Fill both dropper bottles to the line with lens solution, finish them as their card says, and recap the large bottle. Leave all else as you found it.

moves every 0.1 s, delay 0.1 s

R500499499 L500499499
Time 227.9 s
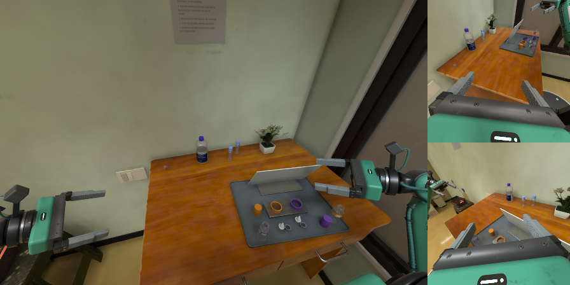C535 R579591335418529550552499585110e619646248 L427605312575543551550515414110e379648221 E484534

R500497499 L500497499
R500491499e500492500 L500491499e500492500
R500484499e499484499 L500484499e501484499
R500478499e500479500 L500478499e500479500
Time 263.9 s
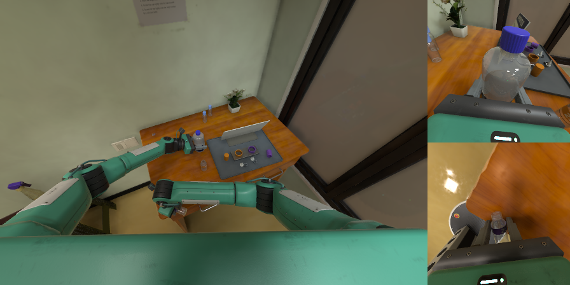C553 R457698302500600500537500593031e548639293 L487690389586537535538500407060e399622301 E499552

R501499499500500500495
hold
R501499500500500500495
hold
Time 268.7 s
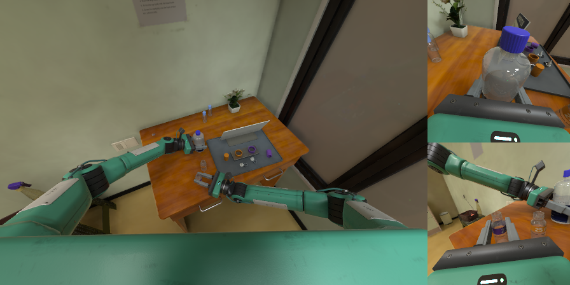C553 R481680334407500537537500593030e606636281 L487690389586537535538500407060e399622301 E499552

R500505500
R500512500
R500514499
R500513499
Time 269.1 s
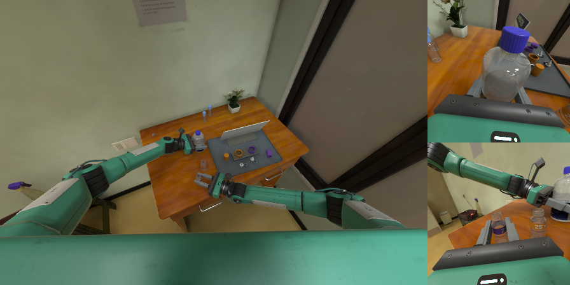C553 R481682334407500537537500593030e605636281 L487690389586537535538500407060e399622301 E499552

R500509499
R501507499
hold
R501508498
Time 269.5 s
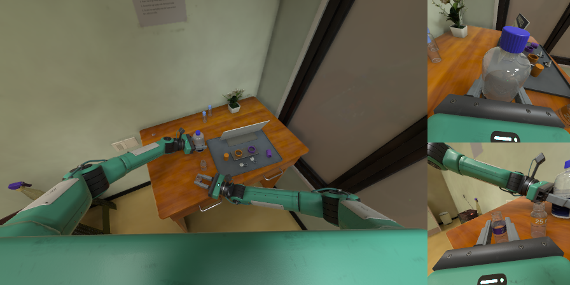C552 R480685334407499537537500593030e603637282 L487690389586537535538500407060e399623301 E499552

hold
hold
R501505498
R501502498499501498526
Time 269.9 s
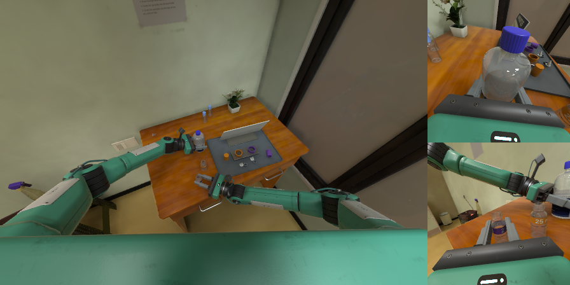C552 R480685334407498537537500593030e603637282 L487690390586537535538500407060e399623301 E499552

hold
hold
hold
R501498499
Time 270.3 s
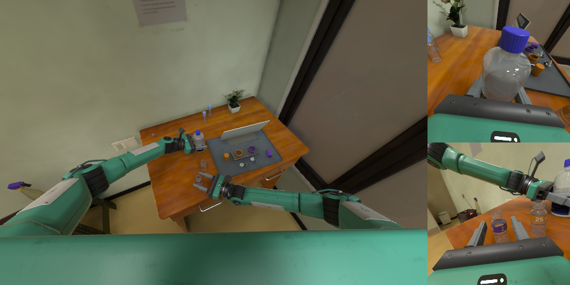C553 R481686334408500538538501592056e603637280 L487690389586537535538500407060e399622301 E499552

R504497498
R509496496
R517494493
R524492490
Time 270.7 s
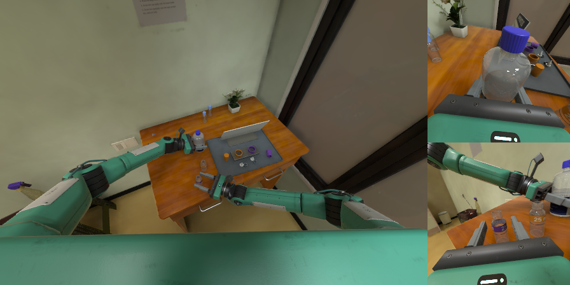C553 R484685333408500538538500592056e607636279 L487690389586537535538500407060e399622301 E499552

R529491488
R529490489498500500500
R520486497489500498500
R509481507479501496500
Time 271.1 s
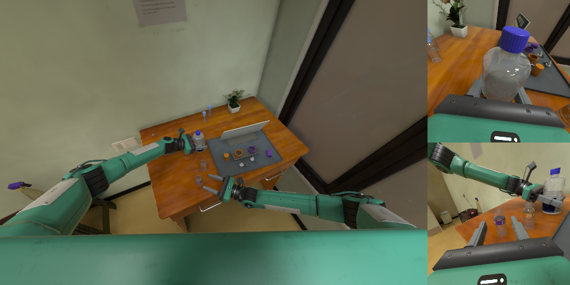C553 R495681328408502538538504592056e619629277 L487690389586537535538500407060e399622301 E499552

R499475516468504494500
R493471521461506493495
R490470520460508493500e495509494
R492471520463511492500e484522489
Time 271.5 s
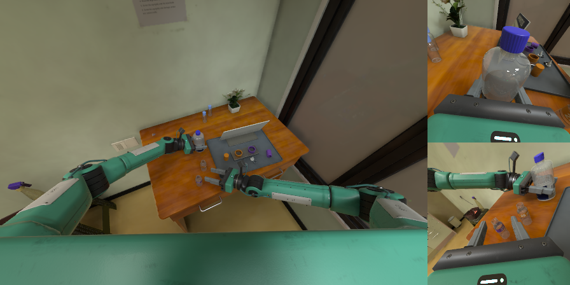C553 R494669336411529537546545577051e621626277 L487690389586537535538500407060e399622301 E499552

R494472520463514491495e475520500
R494470523462518490500e468512518
R493471524463522489500e463504532
R493472525465525487500
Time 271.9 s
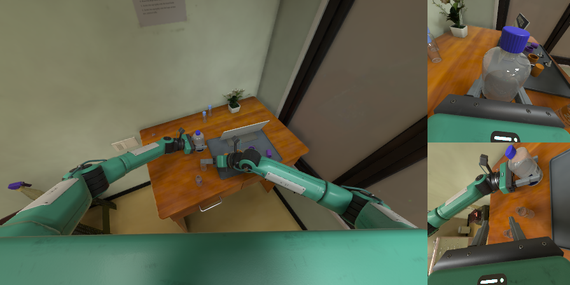C553 R492658345422555531563569536046e613632280 L487689389586537535538500407060e399622301 E499552

R493476526467527487500
R492481527468529486500
R492487529471531485500
R491492532474533485500
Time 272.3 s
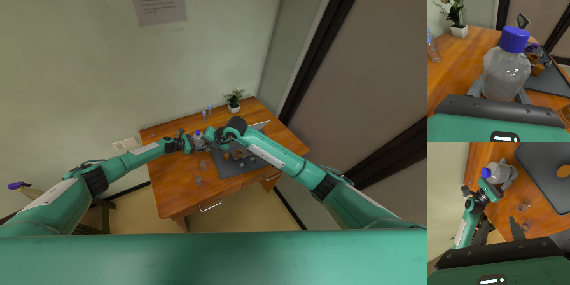C553 R489648357446581522576559472046e593629298 L487689389586537535538500407060e399622301 E499552

R491498534478535484500
R490503536481536482500
R490505536484536482500
R490505534487534482500
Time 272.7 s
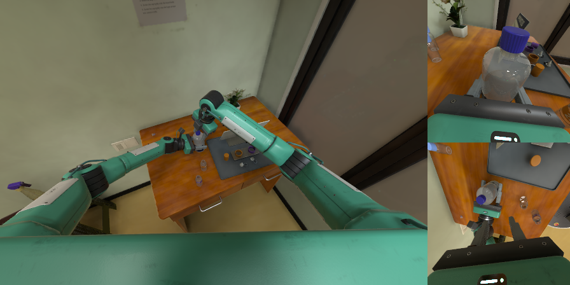C553 R484647375479597509550518416046e562615316 L487689389586537535538500407060e399622301 E499552

R493504526492527485500
R497503516496518490500e467474510
R501502508499510495500e484483507
R502500503
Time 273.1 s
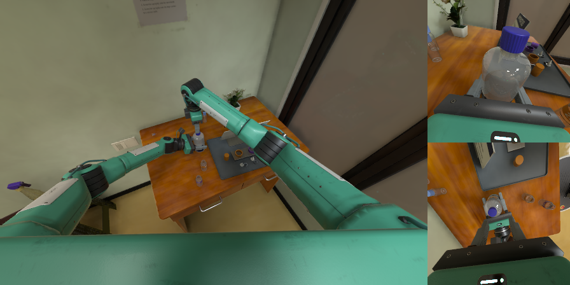C553 R481649384499600500521500402046e548606320 L488690389586537535538500407060e399622300 E499552

hold
R501499499
R501499499500500500492
R502504502
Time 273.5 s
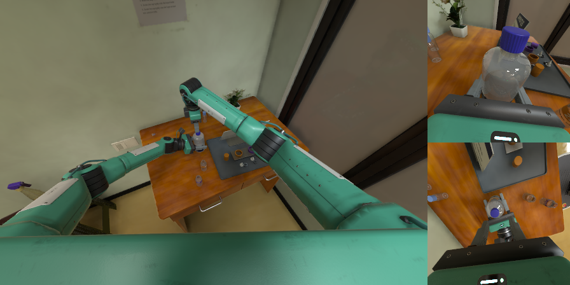C553 R481649386500600500518500402046e547604321 L487690389586537535538500407060e399622300 E499552

R504511506
R505517507
R504519506501500500492
R503518503
